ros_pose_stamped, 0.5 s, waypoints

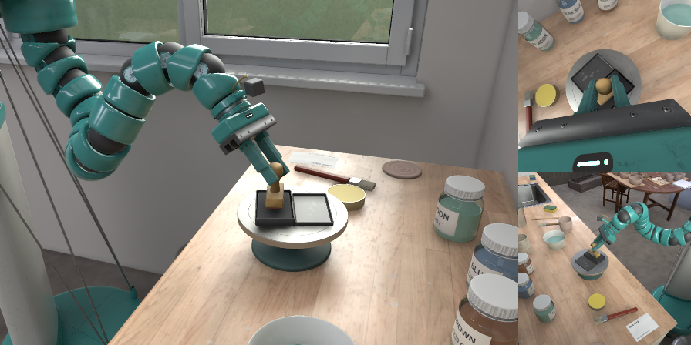R 470 -702 157, 40 -56 -73, -82 -58 0, 26. Camera 199 -1341 501, 31 84 -44, 94 -35 0
pose: {position: {x: 0.4698, y: -0.7023, z: 0.1570}, orientation: {x: 0.827, y: -0.427, z: 0.326, w: 0.168}}
gripper: {position: 0.0257}

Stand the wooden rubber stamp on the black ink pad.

pose: {position: {x: 0.4691, y: -0.7017, z: 0.1496}, orientation: {x: 0.827, y: -0.427, z: 0.326, w: 0.168}}
gripper: {position: 0.0617}
